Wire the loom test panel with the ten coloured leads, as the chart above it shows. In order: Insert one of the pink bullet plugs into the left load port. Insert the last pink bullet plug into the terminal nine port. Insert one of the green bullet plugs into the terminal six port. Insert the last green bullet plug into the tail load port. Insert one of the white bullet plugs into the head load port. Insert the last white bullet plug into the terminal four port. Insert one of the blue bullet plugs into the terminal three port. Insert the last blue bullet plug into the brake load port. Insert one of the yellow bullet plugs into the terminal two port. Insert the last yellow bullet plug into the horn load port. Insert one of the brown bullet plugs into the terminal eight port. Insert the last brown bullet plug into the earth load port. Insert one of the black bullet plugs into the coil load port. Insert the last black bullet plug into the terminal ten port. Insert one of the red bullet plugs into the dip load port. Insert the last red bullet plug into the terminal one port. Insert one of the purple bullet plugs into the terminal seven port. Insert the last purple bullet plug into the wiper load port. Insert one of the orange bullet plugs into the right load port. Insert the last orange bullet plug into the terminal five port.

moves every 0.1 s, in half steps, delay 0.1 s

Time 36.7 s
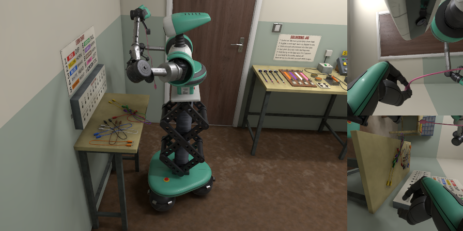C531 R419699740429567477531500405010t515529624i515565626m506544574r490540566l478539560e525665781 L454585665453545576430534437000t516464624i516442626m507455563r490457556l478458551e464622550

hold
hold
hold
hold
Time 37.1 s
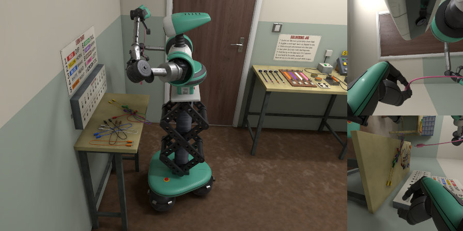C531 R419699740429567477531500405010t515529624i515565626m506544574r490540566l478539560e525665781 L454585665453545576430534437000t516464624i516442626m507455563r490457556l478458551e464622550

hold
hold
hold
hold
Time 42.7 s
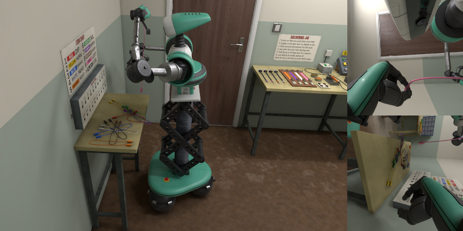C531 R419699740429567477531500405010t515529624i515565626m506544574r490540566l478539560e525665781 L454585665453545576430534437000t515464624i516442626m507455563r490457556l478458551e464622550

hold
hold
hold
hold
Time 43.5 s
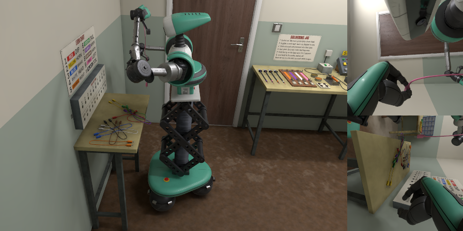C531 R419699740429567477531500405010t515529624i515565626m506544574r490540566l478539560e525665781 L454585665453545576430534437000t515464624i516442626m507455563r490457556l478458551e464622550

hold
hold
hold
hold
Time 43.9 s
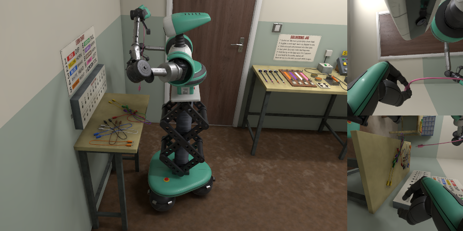C531 R419699740429567477531500405010t515529624i515565626m506544574r490540566l478539560e525665781 L454585665453545576430534437000t515464624i516442626m507455563r490457556l478458551e464622550

L485516507497500501500
L467536513
L449556521496498500500e490518505
L438568528495498502500e485524507
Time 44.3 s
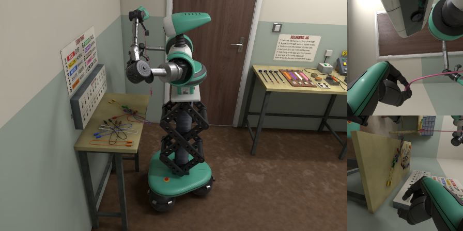C531 R419699740429567477531500405010t515529624i515565626m506544574r490540566l478539560e525665781 L450588666453545576430533436000t515464624i516442626m507455563r490457556l478458551e463624550

L436576527495498502500e483528511
L438582521493498502500t502486495e483534511
L449586510493498502500e494536500
L463594501491498501500t502485495i502515495e503534493
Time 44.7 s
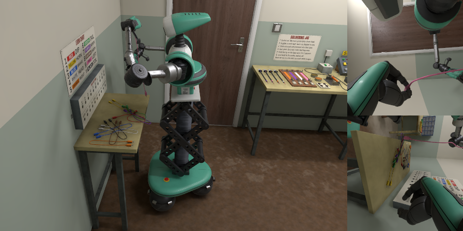C531 R419699740429567477531500405010t515529624i515565626m506544574r490540566l478539560e525665781 L437605672451548573431530434000t516464624i516442626m507455563r490457556l478458551e459630552

L476598491489500500500t502486495i502514495e511538483
L486600482489500500500e519536477
L494600476490498498500
L500598472490498498500t502485495i503515495
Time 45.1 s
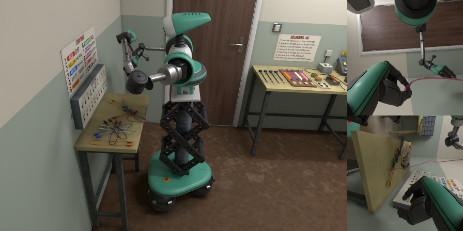C531 R419699740429567477531500405010t515529624i515565626m506544574r490540566l478539560e525665781 L431626670451553569431525432000t516464624i516442626m507455563r490457556l478458551e461638549

L503598469488500498500t502486495i503514495
L506596468488498498500t502485495i503515495e536522473
L504596467488496498500t502482493i502518493e538516474
L499598468487492499500t502485495i501516495e537514476
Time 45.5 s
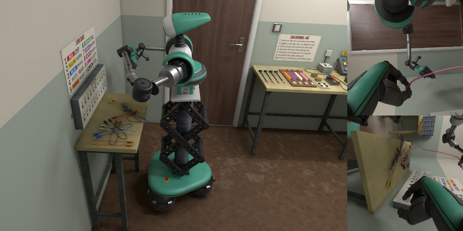C531 R419699740429567477531500405010t515529624i515565626m506544574r490540566l478539560e525665781 L431648664451558564432520429000t516463624i517442626m507455563r490457556l478458551e469645543

L495598468487488499500t502483493i502518493e536512477
L488596470488484498500t503480492i504521492e534512479
L479594471490478498500t503477491i505524490e527508485
L475594471489472500500t503475489i504526488
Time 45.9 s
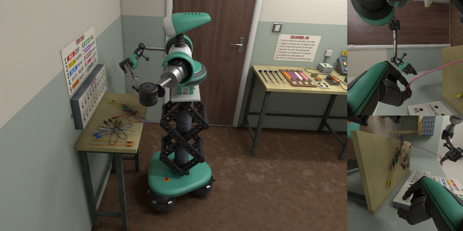C531 R419699740429567477531500405010t515529624i515565626m506544574r490540566l478539560e525665781 L430669657446564555438514423000t516463624i516442626m507455563r490457556l478458551e477648538

L469588473489468500500t504473488i504529486
L464578478489464500500t504473487
L458572480489462500500
L456568481491464501500
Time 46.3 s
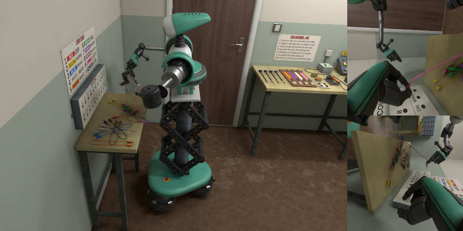C531 R419699740429567477531500405010t515529624i515565626m506544574r490540566l478539560e525665781 L423688650436568536458508410000t516463624i516442626m507455563r490457556l478458551e479650537

L451566483491464501500
L444564483492462499500
L431560484494466500500
L421550489494472500500
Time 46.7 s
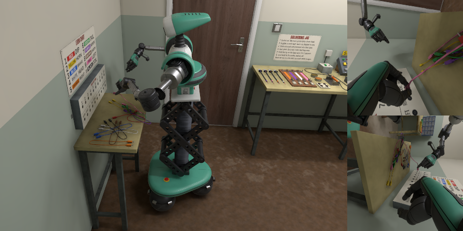C531 R419699740429567477531500405010t515529624i515565626m506544574r490540566l478539560e525665781 L413703646430570514483502401000t516462623i516442626m507455563r490457556l478458551e476657540

L423530494496482500500
L432512500
L446500501
L463498501t503477490i505526488
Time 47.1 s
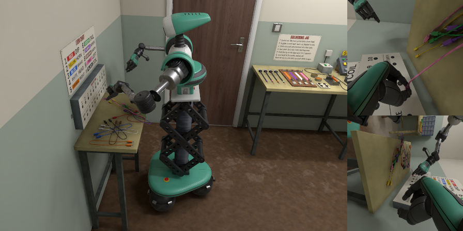C531 R419699740429567477531500405010t515529624i515565626m506544574r490540566l478539560e525665781 L397711644429570502497500400000t516462623i516442626m507455563r490457556l478458551e470662547

L481498499t502485494i503518493
L494500500t501488496i502514495
hold
Lt502487496
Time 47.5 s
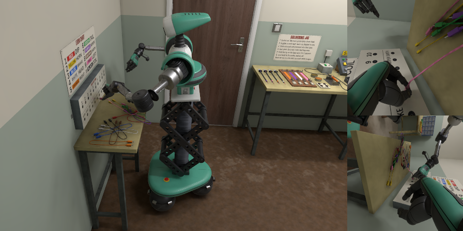C531 R419699740429567477531500405010t515529624i515565626m506544574r490540566l478539560e525665781 L392711644429570502497499400000t516463624i516442626m507455563r490457556l478458551e468662548

hold
L501500503501510498500
L503500503500516496500
L499498502500512496500
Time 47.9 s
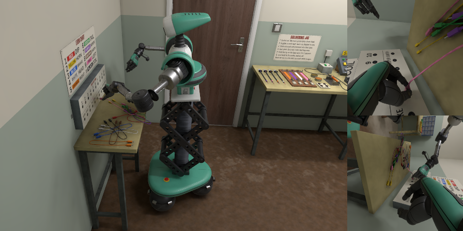C531 R419699740429567477531500405010t515529624i515565626m506544574r490540566l478539560e525665781 L392711645429570504494500400000t516464624i516442626m507455563r490457556l478458551e467661548

L496498500
L494500500
L492500499
L489500500
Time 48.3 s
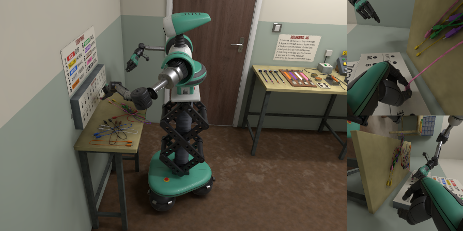C531 R419699740429567477531500405010t515529624i515565626m506544574r490540566l478539560e525665781 L391711645431572508489500401000t516464624i516442626m507455563r490457556l478458551e466659549

L489498500
hold
hold
hold
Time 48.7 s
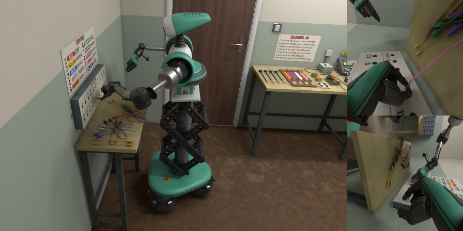C531 R419699740429567477531500405010t515529624i515565626m506544574r490540566l478539560e525665781 L390711645431572508489500401000t516464624i516442626m507455563r490457556l478458551e465659549

L498500499
hold
hold
L496500500t501484494i503517494
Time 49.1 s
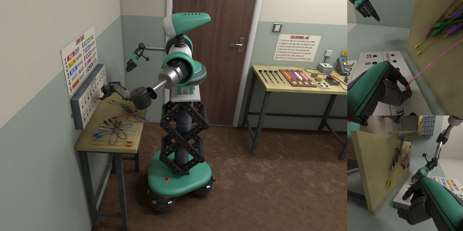C531 R419699740429567477531500405010t515529624i515565626m506544574r490540566l478539560e525665781 L390711645431572508489500401000t516464624i516442626m507455563r490457556l478458551e465659549

Lt501481492i503519492
L498500499t502478491i504522490
Lt502476490i505525489
L498500499501500503500t503472487i506529486
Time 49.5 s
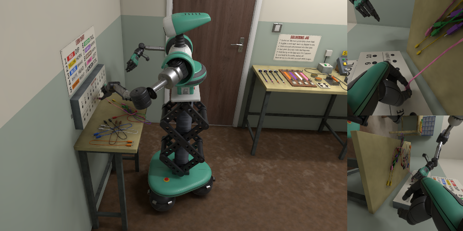C531 R419699740429567477531500405010t515529624i515565626m506544574r490540566l478539560e525665781 L389711645431572508489500401000t516463624i516442626m507455563r490457556l478458551e465659549

L496500500502498516500t502479492i503522491
L494502500502496529500t502477490i504524489
L496504500502496535500t502479491i504523490
L497502501504498536500t501483493i502519492
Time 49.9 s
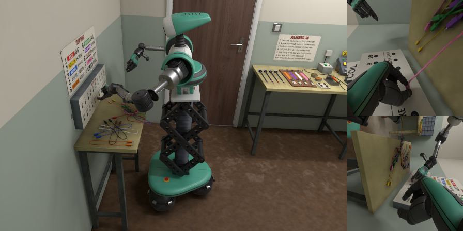C531 R419699740429567477531500405010t515529624i515565626m506544574r490540566l478539560e525665781 L388711645421561507490499400000t516463624i518442626m507455563r490457556l478458551e467662549

L493502502504498536500t501480492i501522490
L487502499504496536500t502477491i503525489
L484504498502498522500t502474489i504527488
L482502497t505472487i502530485
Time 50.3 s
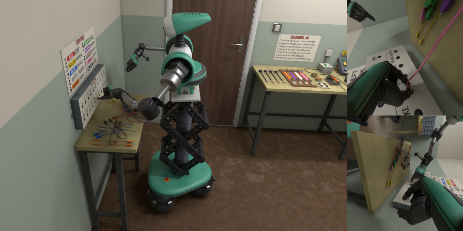C531 R419699740429567477531500405010t515529624i515565626m506544574r490540566l478539560e525665781 L387711645409541507493500400000t514463623i519443626m507455563r490457556l478458551e475674549

L480498497
L474498496499498502500
Li505530485
L476498495t503473488
